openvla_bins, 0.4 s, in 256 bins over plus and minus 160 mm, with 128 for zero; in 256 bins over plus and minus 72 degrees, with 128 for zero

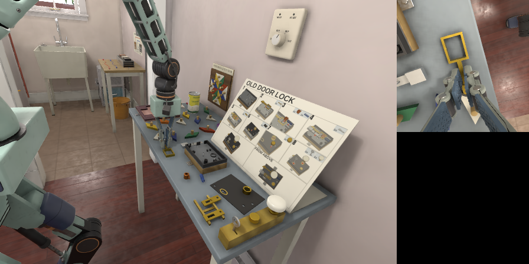R -128 40 780, -9 88 46, -90 13 -42, 7. Base. Camera 429, 9 -88 -46

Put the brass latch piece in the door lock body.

129 121 124 128 128 128 0 128 128 128
